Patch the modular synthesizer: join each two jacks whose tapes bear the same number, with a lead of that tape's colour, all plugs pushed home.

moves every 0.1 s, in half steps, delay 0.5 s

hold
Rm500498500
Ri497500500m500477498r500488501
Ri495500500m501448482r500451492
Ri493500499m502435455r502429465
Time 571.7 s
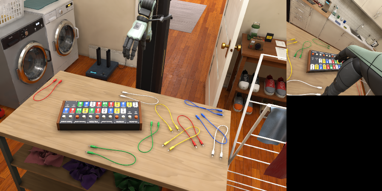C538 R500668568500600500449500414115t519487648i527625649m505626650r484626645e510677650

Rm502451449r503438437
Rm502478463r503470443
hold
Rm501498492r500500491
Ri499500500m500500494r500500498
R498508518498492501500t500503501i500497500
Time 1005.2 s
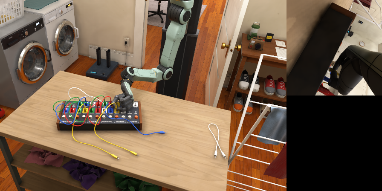C538 R474730518436523427575500434000t523543629i525567631m508555575r486552567e549737632

R504506500501500502500t503522487i505477483
R504510499t503518490i505481486m500501500
R502514499t503520488i505479484
R500520500t503523487i505477482
R500524500t504524486i506476481
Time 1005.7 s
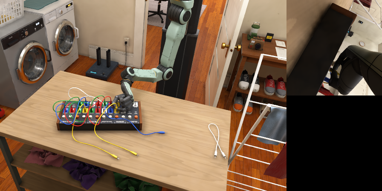C538 R474730517436523427575500434000t523544629i525567631m508554575r486552567e549737633

R500522500
R499522498
Rt505523486
R500522500t505524484i506477483
hold
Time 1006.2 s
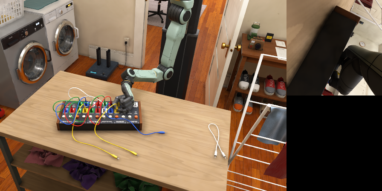C538 R475732518436522427575501434000t522544629i525567631m508555575r486552567e550737633

hold
hold
R502510499t504519489i504481488
R502500499500500500500t501507497i501493497
R499500498t500499500i500501500
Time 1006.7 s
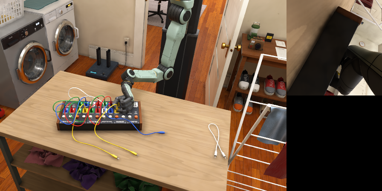C538 R475733518436522427575500434000t521544629i524567631m508555575r486552567e550737633

R499500498
R499500498t500499500i500501500
Rt500499500i500501500
Rt500497500i500503500
Rt501492500i499509499m500499504r500499504
Rt501488500i498511499m500499507r500497507
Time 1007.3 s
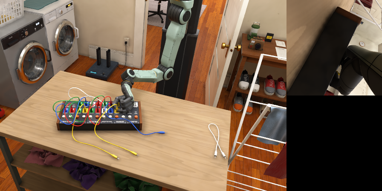C538 R475733518436522427575500434000t520543629i524568631m508555575r486552567e550737633

Rt502492500i499507499r500497509
Rt501498500m500500507r500498508
Rm499500507
Rm499499506r500500503
Rm500499504
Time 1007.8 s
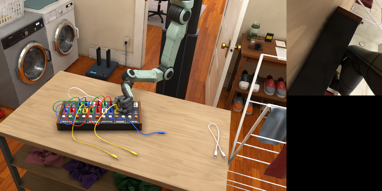C538 R475733517436522427575500434007t521538629i524574631m508554577r486551569e550737633

hold
Rm500500501r500500501
R503494503
R516478518
R526456528499500498500
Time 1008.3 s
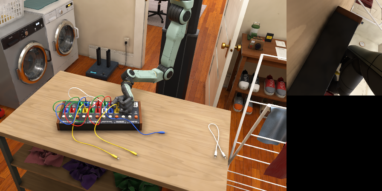C538 R475732517436522427575500434013t522534628i523579630m508553588r486548578e550737633

R526432518499500496500
R519414493496502491500
R504420451497506477500
R493434417499510464500
R489450412499514455500
R490464420500518451500
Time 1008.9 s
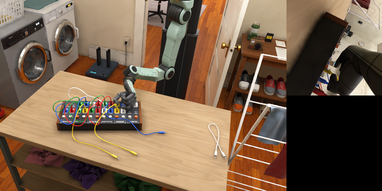C538 R479726521436522427575499434013t522534628i523579630m508552589r486548580e552738635

R490476426499520449500
R491484428501522448500
R490496431501524448500
R489504433501526448500
R490510437501528448500
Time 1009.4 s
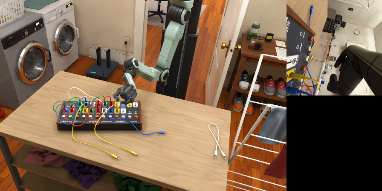C538 R478708505438540432565478427013t522534628i523579630m508552589r486548580e542734622

R491514439501530448500
R490524437504532449500
R489532435504532451500
R489542433505532453500
R488550432508534454500
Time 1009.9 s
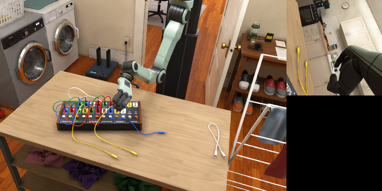C538 R476707487452569446529454416013t522534628i523579630m508552589r486548580e533725604

R489550435512532459500
R491548444513524469500
R492548452516520474500
R493550460517518478500
R496550469515512483500
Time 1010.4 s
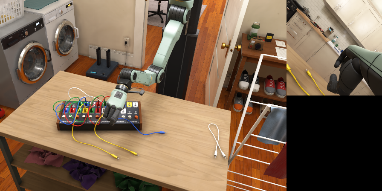C538 R474716469476589460480456413013t522534628i523579630m508552589r486548580e529715589

R497550475516508487500
R498550484513506490500
R500550494507504495500
R500546500
R498522501500500500500
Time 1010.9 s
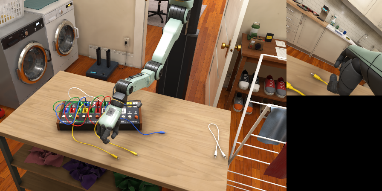C538 R473729456495597477452478415013t522534628i523579630m508552589r486548580e525699573

hold
hold
R501502502
R506508498
R518522491
